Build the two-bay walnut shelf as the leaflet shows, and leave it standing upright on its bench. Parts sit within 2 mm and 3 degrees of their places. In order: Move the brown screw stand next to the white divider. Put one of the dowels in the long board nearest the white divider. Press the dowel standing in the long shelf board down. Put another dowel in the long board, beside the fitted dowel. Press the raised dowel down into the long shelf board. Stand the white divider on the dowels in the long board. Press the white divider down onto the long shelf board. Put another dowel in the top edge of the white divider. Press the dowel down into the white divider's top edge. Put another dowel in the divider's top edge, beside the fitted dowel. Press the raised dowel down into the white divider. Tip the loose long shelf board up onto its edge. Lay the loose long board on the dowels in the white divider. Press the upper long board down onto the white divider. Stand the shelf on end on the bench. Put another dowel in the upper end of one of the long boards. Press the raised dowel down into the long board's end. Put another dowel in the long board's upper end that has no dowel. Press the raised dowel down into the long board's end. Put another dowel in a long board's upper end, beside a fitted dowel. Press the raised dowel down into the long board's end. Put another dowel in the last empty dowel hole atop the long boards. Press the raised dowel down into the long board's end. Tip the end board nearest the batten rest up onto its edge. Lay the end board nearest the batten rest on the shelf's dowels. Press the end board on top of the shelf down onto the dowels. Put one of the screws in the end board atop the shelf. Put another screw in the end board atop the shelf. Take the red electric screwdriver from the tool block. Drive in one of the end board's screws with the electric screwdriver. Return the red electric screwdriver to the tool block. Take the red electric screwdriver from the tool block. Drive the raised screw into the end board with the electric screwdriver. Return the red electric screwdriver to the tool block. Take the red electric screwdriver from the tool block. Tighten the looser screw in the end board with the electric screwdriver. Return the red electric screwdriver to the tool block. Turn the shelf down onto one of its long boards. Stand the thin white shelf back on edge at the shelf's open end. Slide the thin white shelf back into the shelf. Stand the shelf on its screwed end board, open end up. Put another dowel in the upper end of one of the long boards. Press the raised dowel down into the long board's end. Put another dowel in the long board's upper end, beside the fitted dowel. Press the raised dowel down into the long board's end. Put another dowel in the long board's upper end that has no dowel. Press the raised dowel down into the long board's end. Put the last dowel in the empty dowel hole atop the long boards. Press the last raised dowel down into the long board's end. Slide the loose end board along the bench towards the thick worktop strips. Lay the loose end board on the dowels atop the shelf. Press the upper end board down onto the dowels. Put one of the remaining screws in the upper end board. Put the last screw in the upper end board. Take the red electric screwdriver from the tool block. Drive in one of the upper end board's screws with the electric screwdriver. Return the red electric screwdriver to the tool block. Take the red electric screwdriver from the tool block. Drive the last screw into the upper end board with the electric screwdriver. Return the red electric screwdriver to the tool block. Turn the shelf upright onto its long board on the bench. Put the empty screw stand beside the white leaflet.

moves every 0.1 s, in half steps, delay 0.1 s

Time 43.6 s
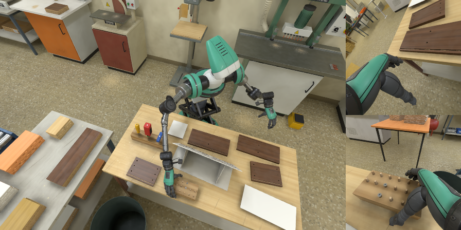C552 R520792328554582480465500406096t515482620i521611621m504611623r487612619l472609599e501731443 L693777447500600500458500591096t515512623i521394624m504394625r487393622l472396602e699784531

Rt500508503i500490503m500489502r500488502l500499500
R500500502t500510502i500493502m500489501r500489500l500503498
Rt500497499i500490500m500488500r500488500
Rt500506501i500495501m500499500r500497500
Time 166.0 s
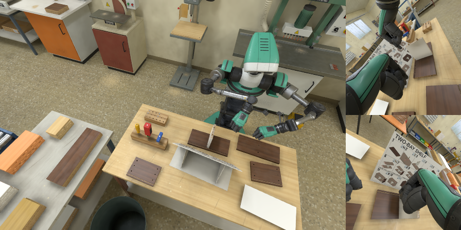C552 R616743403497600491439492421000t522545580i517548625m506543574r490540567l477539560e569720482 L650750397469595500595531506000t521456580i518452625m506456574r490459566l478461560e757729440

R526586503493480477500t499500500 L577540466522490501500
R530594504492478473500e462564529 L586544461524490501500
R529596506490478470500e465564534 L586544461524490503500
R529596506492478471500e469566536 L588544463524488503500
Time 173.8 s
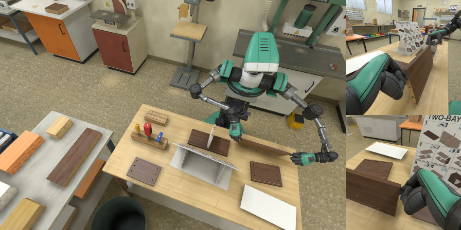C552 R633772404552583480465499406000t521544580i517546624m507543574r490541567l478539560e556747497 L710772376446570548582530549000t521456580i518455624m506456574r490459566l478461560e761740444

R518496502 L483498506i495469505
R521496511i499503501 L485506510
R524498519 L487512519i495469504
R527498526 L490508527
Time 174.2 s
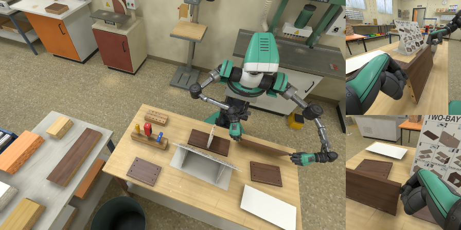C552 R633772406552583479464499407000t521544580i517550625m507543574r490541567l478539560e556747498 L710773376446569548582530549000t521456580i517453624m506456574r490459566l478461560e762740445

R531496528i500499500 L494502533
R530498530i500497499e500498500 L493502537i496473504
R529502528e500498500 L493504539
R529504526e500502498 L491506539i496474503
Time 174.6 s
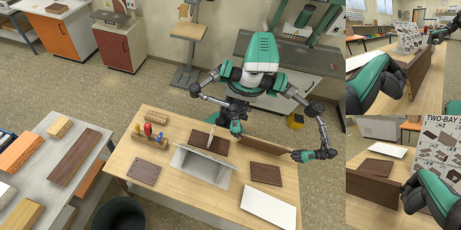C552 R635771412552583479464498407000t521544580i517550625m507543574r490541567l478539560e554746500 L713772382446569547582531549000t521456580i517451625m506456574r490459566l478461560e768739450

R527504524i500497499 L489508535i496475503
R524504513i500498499 L487510524
hold
Ri500499500 Li496474504
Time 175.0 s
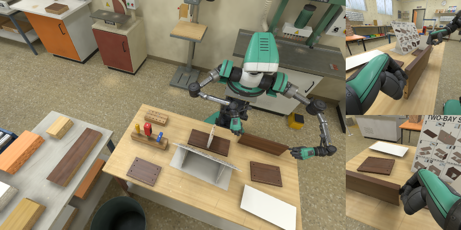C552 R636771415552583479464499407000t521544580i518545623m507543574r490541567l478539560e554747501 L714772386445569547582531549000t521456580i517453624m506456574r490459566l478461560e772738454

R518502500500498498500i500499500
hold
Ri500502501 L483510508502502500500
R518502498i499504501
L485508506
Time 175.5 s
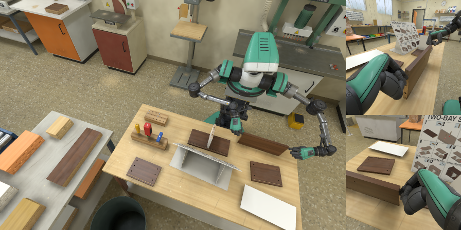C552 R637771415552583479464499407000t521544580i518544623m507543574r490541567l478539560e554747501 L714772386446569548582530549000t521456580i517454624m506456574r490459566l478461560e772738454

R512504498 L487508504
R506506497 L492506501
R504506499 L496506499
R502506502i499505502 L498506500
R497506504 L500506498
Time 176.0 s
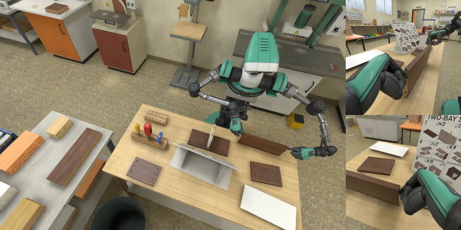C552 R636771415552583479465499406000t521544580i518545624m507543574r490541567l478539560e553747501 L715772386446569548582530549000t521456580i516447626m506456574r490459566l478461560e771738453

R496508503i499505502 L500506498i497480502
R493508505i499505502 L502506498i498487501
R489506507 L506502497i499491500
R485492504i500501500 L511492495i499496500
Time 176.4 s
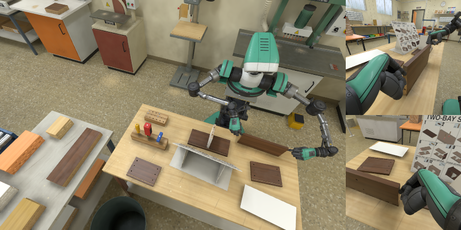C552 R635772416553583480465499406000t521544580i517551625m507543574r490541567l478539560e552747503 L716772385445568548582531549000t521456580i515435628m506456574r490459566l478461560e771739453

R483476506i500498499 L515478494i500499500
R487454506 L513454496i502512498
R493436505 L508436499i502515497
R498434502i500502501e499466492 L504434501i502513497
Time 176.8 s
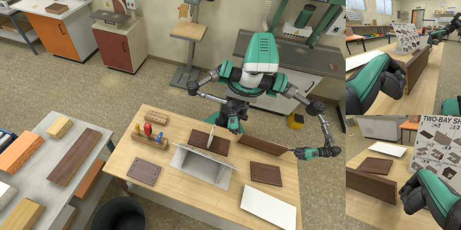C552 R632765417553582479465499406000t521544580i517546624m507543574r490541567l478539560e551744504 L718766384446569549582530549000t521456580i516443627m507456574r490459566l478461560e771737453

R500446500i500502501 L502446500
R500468500 L500470500
L500490500
hold
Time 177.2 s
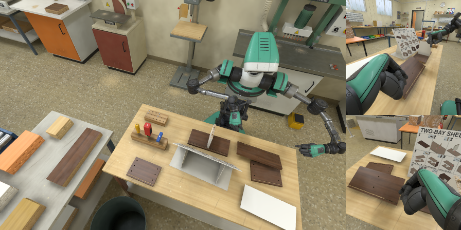C552 R632756417553583480465499406000t521544580i518548625m507543574r490541567l478539560e551740503 L719757384446569548582530549000t521456580i517452625m506456574r490459566l478461560e771735453

hold
hold
Rt500500504i499505502m500500502
Rt499496522i499521504m499502515
Rt496476541i501539504m498514537
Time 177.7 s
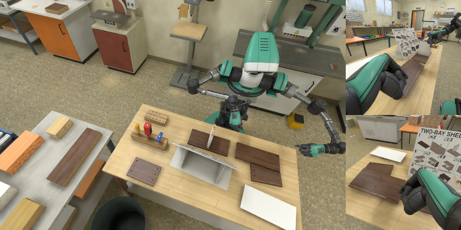C552 R632756417553583480465499406000t521544587i517553626m506543579r490541567l478539560e551740503 L719757384446569549582530549000t521456580i517452625m506456574r490459566l478461560e771735453

Rt495452538i505547500m499545546l501500500
Rt496449520i505539496m501558533
Rt498467503i505523495m502547513
Rt499485497i503510497m501524501
